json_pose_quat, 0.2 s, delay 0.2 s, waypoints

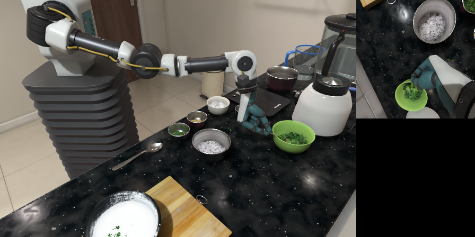R 715 -331 80, 75 -34 -56, -61 -7 -79, 0, tips 16 41 124, 17 52 125, 6 45 63, -10 43 55, -22 41 51. Camera 504 -908 544, -9 81 -58, 100 7 -5
{"arm": {"position": [0.715, -0.331, 0.080], "rotation": [0.188, -0.592, 0.656, -0.429], "gripper": 0.000, "thumb": [0.016, 0.041, 0.124], "index": [0.017, 0.052, 0.125], "middle": [0.006, 0.045, 0.063], "ring": [-0.010, 0.043, 0.055], "little": [-0.022, 0.041, 0.051]}}

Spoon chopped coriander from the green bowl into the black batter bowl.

{"arm": {"position": [0.704, -0.331, 0.104], "rotation": [0.216, -0.567, 0.660, -0.442], "thumb": [0.020, 0.062, 0.115], "index": [0.021, 0.030, 0.115], "ring": [-0.010, 0.043, 0.056], "little": [-0.021, 0.041, 0.051]}}
